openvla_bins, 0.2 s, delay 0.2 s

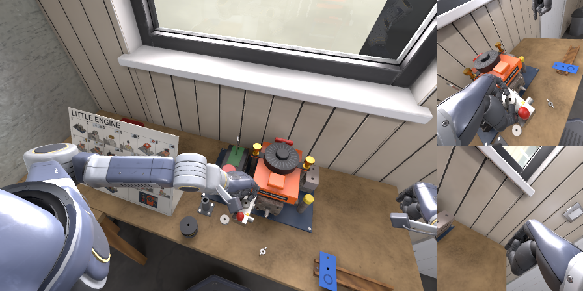R 490 147 532, 19 31 93, 39 -90 22, 0, tips 21 44 80, 17 48 125, 6 44 74, -10 40 66, -22 38 60. L 75 170 569, 17 78 60, -78 48 -40, 10, tips 17 -30 107, 18 -65 108, 6 -45 63, -10 -43 56, -22 -42 51. Base. Camera 689, 0 -65 -76

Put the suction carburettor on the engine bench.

128 128 128 128 128 128 0 128 128 128 128 128 128 128 128 128 128 128 128 128 128 128 132 155 148 128 128 128 0 128 128 128 128 128 128 128 128 128 128 128 128 128 128 128 128 128 128
